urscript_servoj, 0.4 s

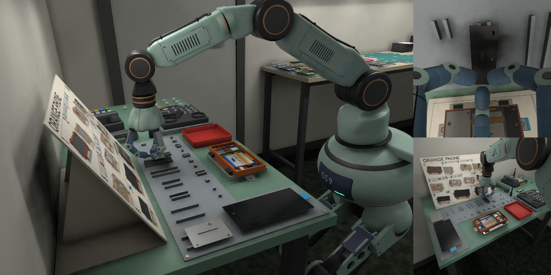R joints 10 38 61 2 68 -63, 606 -105 24, 0 0 -100, 60 80 0, 15, tips 0 -16 133, 13 8 133, -13 8 133. Torso joints 119. Base. Camera 739 673 394, -34 -86 -38, -92 38 -4
servoj([0.1723, 0.6713, 1.0715, 0.0355, 1.1876, -1.1054])
rq_move(229)
set_thumb([0.000, -0.016, 0.133])
set_index([0.013, 0.008, 0.133])
set_middle([-0.013, 0.008, 0.133])
set_torso([0.119])
set_base([0.000, 0.000, 0.0000])

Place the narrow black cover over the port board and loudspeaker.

servoj([0.1713, 0.6757, 1.0806, 0.0354, 1.1736, -1.1020])
set_thumb([0.000, -0.015, 0.133])
set_index([0.012, 0.007, 0.133])
set_middle([-0.013, 0.007, 0.133])
set_base([0.000, 0.000, -0.0001])
